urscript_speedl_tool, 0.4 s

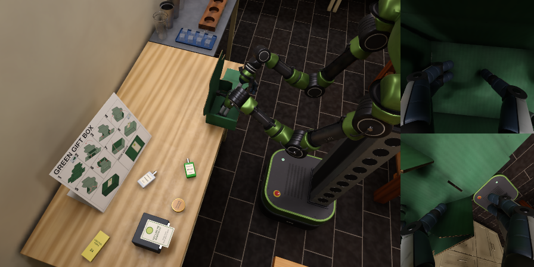R 279 1197 992, 5 98 -19, 89 4 45, 76, tips 0 -48 145, 12 45 146, -12 45 146. L 144 1207 883, -35 93 6, 30 6 95, 49, tips 0 34 145, 12 -33 147, -12 -33 146. Base. Camera 2089, 2 85 52, 100 -3 0

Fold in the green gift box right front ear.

speedl(in_tool([-0.018, 0.002, 0.003, -0.05, 0.00, 0.00]), a=5) # right
rq_move(100) # right
set_thumb([0.000, 0.000, 0.000]) # right
set_index([0.000, 0.000, 0.000]) # right
set_middle([0.000, 0.000, 0.000]) # right
speedl(in_tool([0.000, -0.001, 0.000, 0.00, 0.00, 0.00]), a=5) # left
rq_move(141) # left
set_thumb([0.000, 0.003, 0.002]) # left
set_index([0.000, 0.000, 0.000]) # left
set_middle([0.000, 0.000, 0.000]) # left
set_base([0.000, 0.000, 0.000])
